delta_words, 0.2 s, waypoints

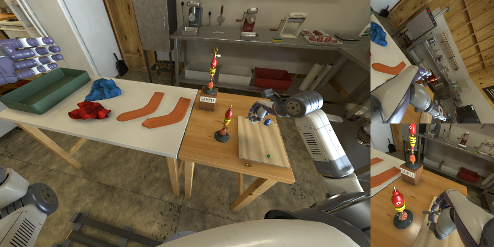R 294 438 445, -37 93 6, 20 2 98, 1, tips 18 34 106, 18 57 108, 6 44 68, -10 41 60, -21 40 55. L -293 87 283, 97 -7 23, 22 -20 -96, 96, tips 15 12 123, 21 -106 124, 4 -106 125, -13 -107 122, -28 -104 102. Camera 1386, 0 73 69, 100 0 0

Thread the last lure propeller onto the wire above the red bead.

R left 36 up 41 away 6 tipaway 1 ccw 16 close 1t500503499i500497498m500500499r500501499l500500500 L right 0 tipaway 0
